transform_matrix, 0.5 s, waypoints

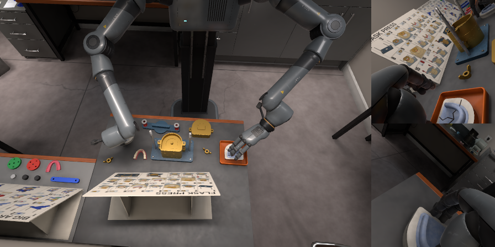R 476 -372 27, 0 0 -100, -100 -8 0, 74, tips 17 2 123, 28 92 124, 6 93 124, -14 42 56. L 553 167 75, 17 -21 -96, -54 80 -27, 96, tips 17 13 122, 29 -102 125, 6 -107 125, -18 -106 121. Base. Camera 931 -74 926, -50 0 -86, 0 100 0
right matrix: 0.079 -0.997 -0.003 0.476 -0.997 -0.079 -0.002 -0.372 0.002 0.003 -1.000 0.027; gripper: 0.074; thumb: 0.017 0.002 0.123; index: 0.028 0.092 0.124; middle: 0.006 0.093 0.124; ring: -0.014 0.042 0.056
left matrix: -0.826 -0.538 0.168 0.553 -0.563 0.799 -0.210 0.167 -0.021 -0.268 -0.963 0.075; gripper: 0.096; thumb: 0.017 0.013 0.122; index: 0.029 -0.102 0.125; middle: 0.006 -0.107 0.125; ring: -0.018 -0.106 0.121
base: 0.000 0.000 0.000

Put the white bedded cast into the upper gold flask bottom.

right matrix: -0.393 -0.920 -0.007 0.486 -0.920 0.393 0.006 -0.336 -0.003 0.009 -1.000 0.127; gripper: 0.059; thumb: 0.018 0.018 0.123; index: 0.027 0.083 0.125; middle: 0.006 0.086 0.124; ring: -0.013 0.042 0.056
left matrix: -0.433 -0.895 0.106 0.479 -0.901 0.432 -0.035 0.071 -0.015 -0.110 -0.994 0.076; thumb: 0.017 0.012 0.122; index: 0.029 -0.105 0.124; middle: 0.006 -0.105 0.125; ring: -0.018 -0.105 0.121
